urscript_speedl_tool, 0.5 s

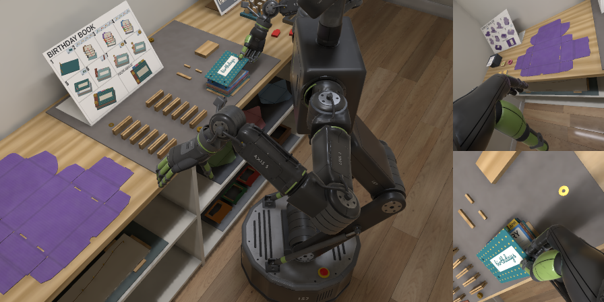R 38 1102 1543, -50 35 -79, -8 89 44, 0, tips 17 41 124, 21 54 126, 4 50 125, -13 47 121, -28 49 109. L -114 891 757, 0 100 0, 100 0 -1, 96, tips 15 12 123, 21 -106 124, 4 -106 125, -13 -107 122, -28 -104 102. Base. Camera 1990, -1 73 69, 100 2 0

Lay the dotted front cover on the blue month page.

speedl(in_tool([-0.007, 0.002, 0.003, 0.00, 0.00, 0.00]), a=5) # right
rq_move(255) # right
set_thumb([-0.003, 0.000, 0.002]) # right
set_index([0.000, 0.000, 0.000]) # right
set_middle([0.000, 0.000, 0.000]) # right
set_ring([0.000, 0.000, 0.000]) # right
set_little([0.000, 0.000, 0.000]) # right
speedl(in_tool([0.000, 0.000, 0.000, 0.00, 0.00, 0.00]), a=5) # left
rq_move(0) # left
set_thumb([0.000, 0.000, 0.000]) # left
set_index([0.000, 0.000, 0.000]) # left
set_middle([0.000, 0.000, 0.000]) # left
set_ring([0.000, 0.000, 0.000]) # left
set_little([0.000, 0.000, 0.000]) # left
set_base([0.000, 0.000, 0.000])
